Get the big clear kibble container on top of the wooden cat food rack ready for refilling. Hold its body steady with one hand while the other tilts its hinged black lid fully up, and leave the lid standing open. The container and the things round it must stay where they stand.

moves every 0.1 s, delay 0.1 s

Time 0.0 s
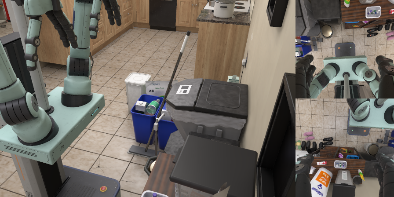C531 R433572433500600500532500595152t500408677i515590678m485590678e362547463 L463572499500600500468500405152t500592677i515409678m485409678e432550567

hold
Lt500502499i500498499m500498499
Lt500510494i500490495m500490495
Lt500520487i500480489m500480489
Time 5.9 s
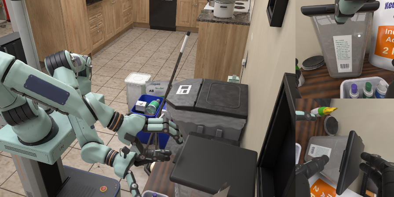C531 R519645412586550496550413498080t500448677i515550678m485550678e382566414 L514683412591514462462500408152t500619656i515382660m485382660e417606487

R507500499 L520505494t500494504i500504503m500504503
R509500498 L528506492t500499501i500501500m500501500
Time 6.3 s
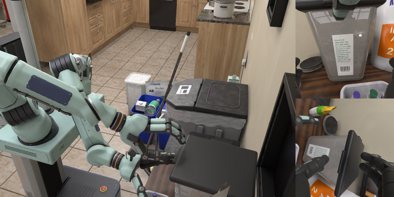C531 R522645411586550496550413498080t500448677i515550678m485550678e384567413 L521685410592514462462500408152t500615660i515385662m485385662e422610486

R507500499 L525502490t500500501i500501500m500501500
R505500500 L520500492t500498502i500502501m500502501
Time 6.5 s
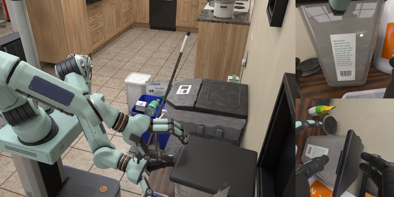C531 R523645411586550497550413498080t500448677i515550678m485550678e386567413 L527685408592514462462500408152t500613661i515387664m485387664e427613486

R503500499 L514500495t500503498i500498498m500498498
L506500497
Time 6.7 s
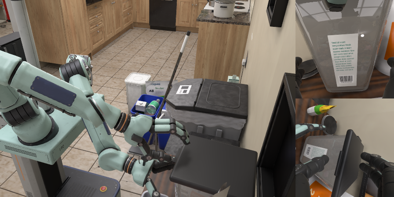C531 R525645411586550497550413498080t500448677i515550678m485550678e387567413 L532686406592514462462500408152t500613662i515388664m485388664e431615486

L502500499
R500499501
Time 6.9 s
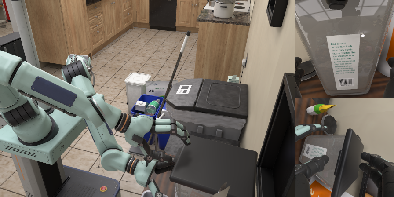C531 R525645411586550497550413498080t500448677i515550678m485550678e387567413 L533686405592514462462500408152t500613661i515388663m485388664e432616486

hold
hold
hold
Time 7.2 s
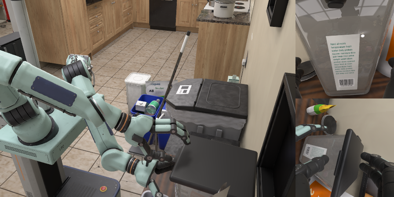C531 R525645411586550497550413498080t500448677i515550678m485550678e387567413 L534686405591514462461500408152t500614661i515387663m485387663e432616486

Lt500499501i500502502m500502502
Lt500496503i500505504m500505504
Lt500496503
Lt500497503i500504503m500504503
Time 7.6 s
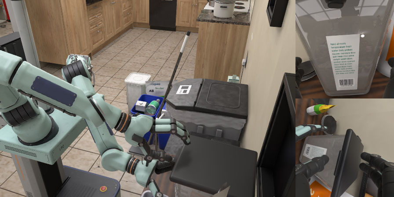C531 R525645411586550497550413498080t500448677i515550678m485550678e387567413 L534686405591514462461500408152t500613662i515389665m485389665e432616486

Lt500498503i500506504m500506504
Lt500497503i500506504m500506504
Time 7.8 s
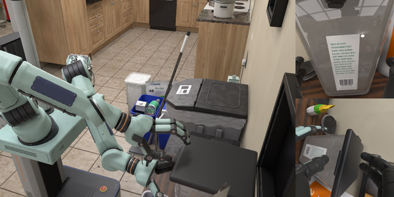C531 R525645411586550497550413498080t500448677i515550678m485550678e387567413 L534686405591514462461500408152t500610664i515392667m485392667e432616486

Lt500494504i500505504m500505504
Lt500493505i500499500m500504503
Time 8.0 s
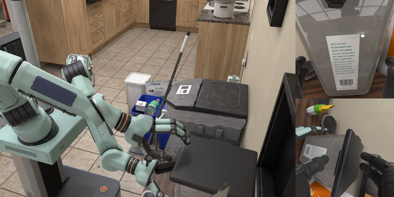C531 R525645411586550497550413498080t500448677i515550678m485550678e387567413 L534686405591514462461500408152t500609666i515396669m485396669e432616486

Li500499499m500505503
Lt500501499m500506503
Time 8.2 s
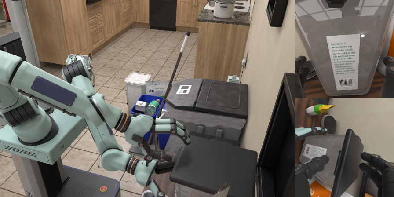C531 R525645411587550497550413498080t500448677i515550678m485550678e387567413 L533686405591514462462500408152t500605668i515396670m485398671e432616486

Lt500497502i500505503m500503501
Lt500491505i500509505m500506503
Lt500484507i500513506m500509504
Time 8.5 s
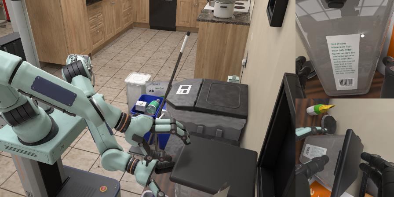C531 R525645411586550497550413498080t500448677i515550678m485550678e387567413 L533686405591514462461500408152t500605669i515396670m485400672e432616486

Lt500484507m500511505
Li500513506m500512505
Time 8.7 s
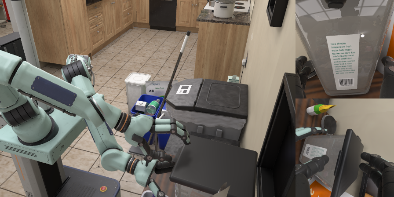C531 R525645411587550497550413498080t500448677i515550678m485550678e387567413 L533686405591514462461500408152t500602670i515397670m485400672e432616486

hold
hold
R508500497
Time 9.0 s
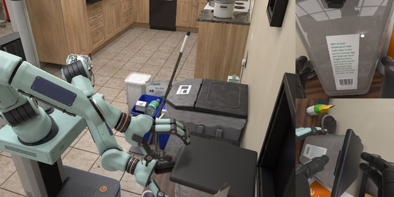C531 R525645411587550497550413498080t500448677i515550678m485550678e387567413 L533686405591514462461500408152t500602670i515398671m485401673e432616486

R515500494501500500500
R516499493
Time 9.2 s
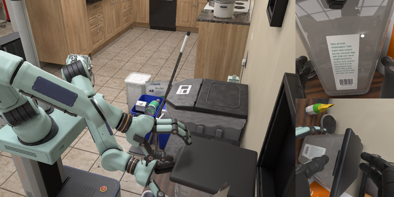C531 R527645410587550497550413498080t500448677i515550678m485550678e388568413 L533686405591514462461500408152t500602670i515398671m485401673e432616486

R512496494
R506490497500501499500
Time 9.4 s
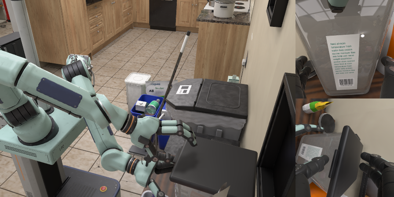C531 R530645409586550497550413498080t500448677i515550678m485550678e391569412 L533686405591514462461500408152t500602670i515398671m485401673e432616486

R501483500500501498500
R498474500499501496500
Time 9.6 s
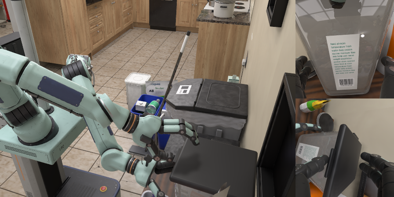C531 R531642408587550497549413497080t500447677i515550678m485550678e392568413 L533686405591514462461500408152t500602670i515398671m485401673e432616486

R498467500499501494500
R502464498499502493500t500502500
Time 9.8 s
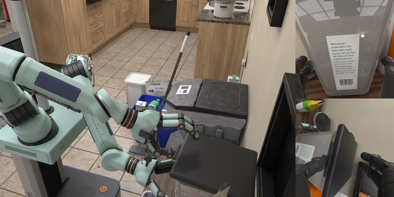C531 R531636408588547496547412497081t500447677i515550678m485550678e390567415 L533686405591514462461500408152t500602670i515398671m485401673e432616486

R507462495499503492500
R511461494499503491500
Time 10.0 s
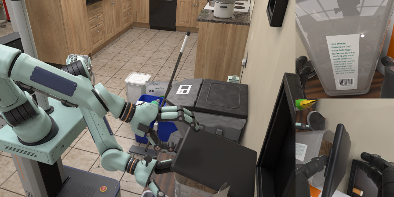C531 R531629408591542494542409497081t500446677i515550678m485550678e387566415 L533686405591514462461500408152t500602670i515398671m485401673e432616486

R512460494499502490500t500503500
R513459494499502490500
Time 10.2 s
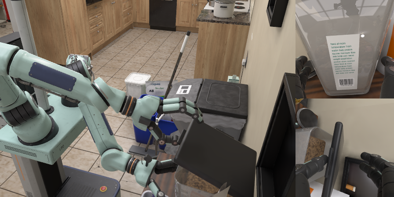C531 R534620406593536492536407497081t500446677i515550678m485550678e386565416 L533686405591514462462500408152t500602670i515398671m485401673e432616486

R514459493499503490500
R516460492499503490500
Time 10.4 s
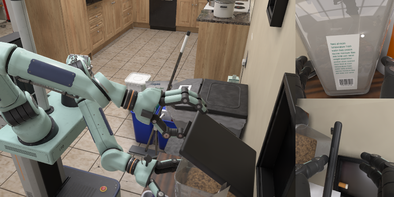C531 R536611405595530490529404497080t500447677i515550678m485550678e385565416 L533686405591514462461500408152t500602670i515398671m485401673e432616486

R518462491499503490500t500503499
R521464490499503490500
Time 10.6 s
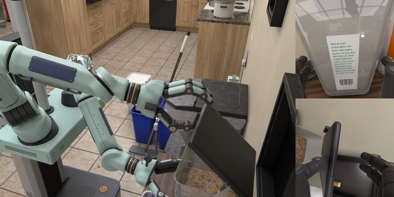C531 R540603403597523488523403497080t500447677i515550678m485550678e386565415 L533686405591514462462500408152t500602670i515398671m485401673e432616486

R524467490498503490500
R527471489498503490500
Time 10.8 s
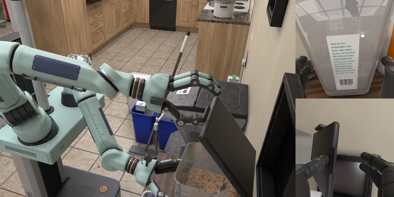C531 R544595401598516486516401497079t500448676i515550678m485550678e388567414 L533686405591514462461500408152t500602670i515398671m485401673e432616486

R528474488498503490500t500502500
R527479488498502491500
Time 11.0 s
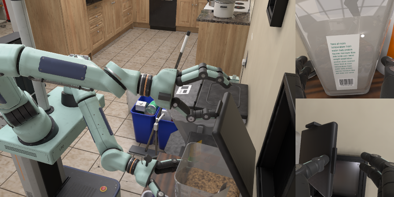C531 R550589398598509484509400498079t500448676i515550678m485550678e393569413 L533686405591514462461500408152t500602670i515398671m485401673e432616486

R526483489498502492500t500502501
R524487490499502492500
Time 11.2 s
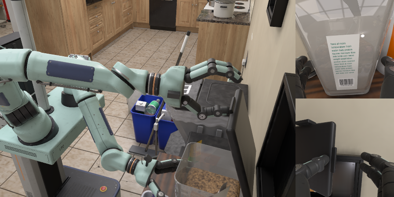C531 R556585396598504482503400499079t500449676i515550678m485550678e398572411 L533686405591514462462500408152t500602670i515398671m485401673e432616486

R522490491499502493500
R519493492499502494500t500501500 Lt500485507i500511505
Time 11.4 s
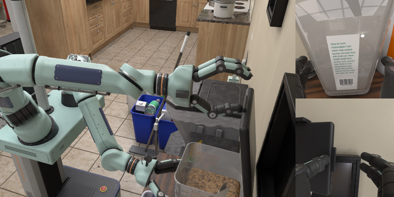C531 R561582393598498481498400500078t500449677i515550678m485550678e403576409 L533686405591514462461500408152t500602670i515398671m485401673e432616486

R516495494499501495500
R512497496499501496500
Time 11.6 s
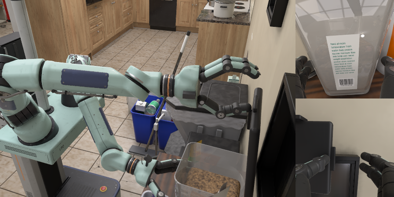C531 R565581392598494480494400501078t500450677i515550678m485550678e408580407 L533686405591514462461500408152t500602670i515398671m485401673e432616486

R509498497t500499500
R507499498499501498500
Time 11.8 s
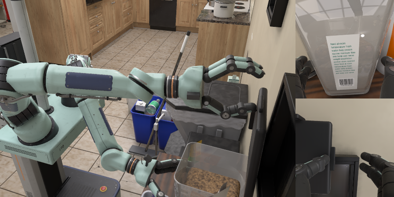C531 R566580391598493479493400501078t500449677i515550678m485550678e409581406 L533686405591514462461500408152t500602670i515398671m485401673e432616486

R505499498
R504500499t500499500
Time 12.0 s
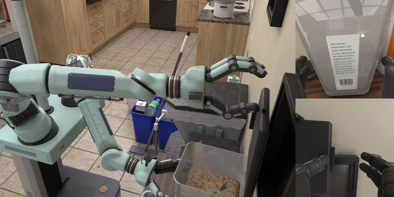C531 R567580391597492479492400502079t500449677i515550678m485550678e411582406 L533686406591514462461500408152t500602670i515398671m485401673e432616486

hold
hold
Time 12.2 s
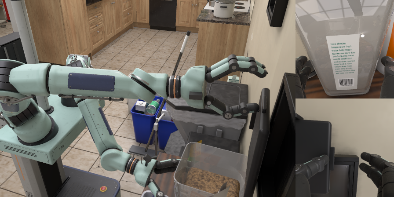C531 R567580391597492479492400501079t500448676i515550678m485550678e411582407 L533686406591514462461500408152t500602670i515398671m485401673e432616486

R501500500 Lt500493504i500506503m500506503
R498500501 Lt500501500i500500501m500500501
R489501505e489500494 Li500499500m500499500
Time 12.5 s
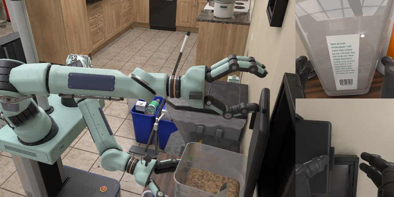C531 R567580391597492479492400501080t500448676i515550678m485550678e411582407 L533686406591514462461500408152t500603670i515397670m485401673e432616486

R478501509 L500500500t500500499i500500499m500500499
R465500514 L491498504i500500499m500500499
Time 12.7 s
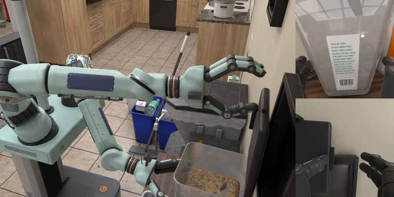C531 R566580392597491479492400502080t500448677i515550678m485550678e409582406 L533686406591514462461500408152t500605669i515396670m485399672e432616486

R457499519 L480496508t500500499i500499499m500499499
R451499521 L468493513t500505496i500495496m500494496
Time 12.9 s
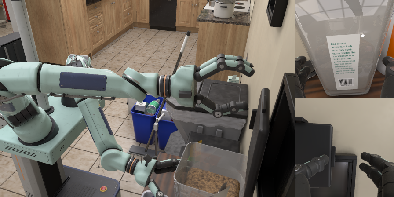C531 R559580394597491478491400502080t500448677i515550678m485550678e403579405 L532685406591514462461500408152t500605668i515396669m485400672e431615486

R451500520e455477512 L461492516t500509493i500491494m500489492
R454501519 L460492517500499500500t500511491i500488493m500486491
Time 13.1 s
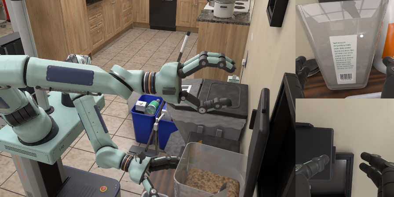C531 R549580398597491478491400502080t500448677i515550678m485550678e393574407 L526684408591514462461500408152t500606667i515395668m485398671e426611486

R459501518 L463492515t500510492i500490494m500487492
R469501515 L471494512
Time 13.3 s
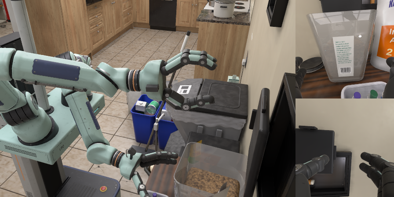C531 R539580402597491478491400502080t500448677i515550678m485550678e384569410 L517682412591514461461500408152t500613662i515387664m485389665e420606487

R479501510 L480496509
R490501504 L491499505
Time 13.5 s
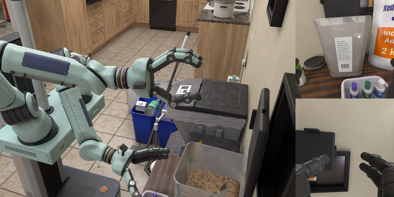C531 R531580405597491479491400502080t500448677i515550678m485550678e378565415 L510681414591514462461500408152t500618658i515383661m485382661e415603488

hold
R500500501
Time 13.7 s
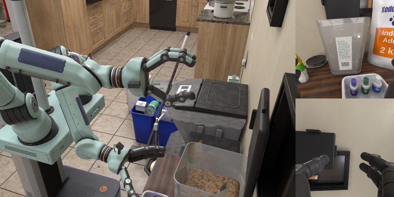C531 R529580406597491479491400502080t500448677i515550678m485550678e376563417 L508681416591514462462500408152t500619657i515382661m485382660e413602489

hold
hold
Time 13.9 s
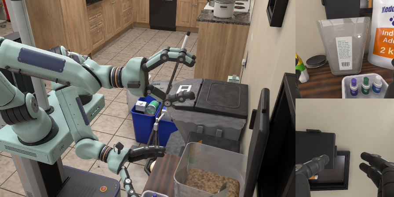C531 R529580406597491479491400502080t500448677i515550678m485550678e376563418 L508681416592514462462500408152t500619657i515382660m485382660e413602489

hold
hold
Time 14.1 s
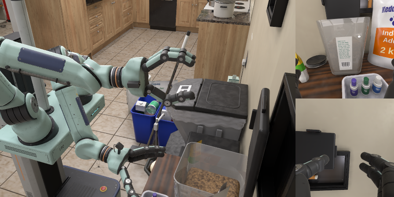C531 R529580406597491479491400502080t500448677i515550678m485550678e376563418 L508681416592514462462500408152t500619657i515382660m485382660e413602489

hold
hold
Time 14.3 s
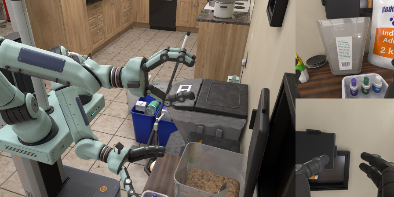C531 R529580406597491479491400502080t500448677i515550678m485550678e376563418 L508681416592514462462500408152t500619657i515382660m485382660e413602489

hold
hold
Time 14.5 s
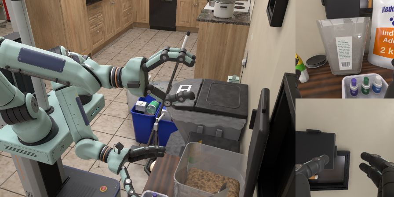C531 R529580406597491479491400502080t500448677i515550678m485550678e376563418 L508681416592514462462500408152t500619657i515382660m485382660e413602489

done
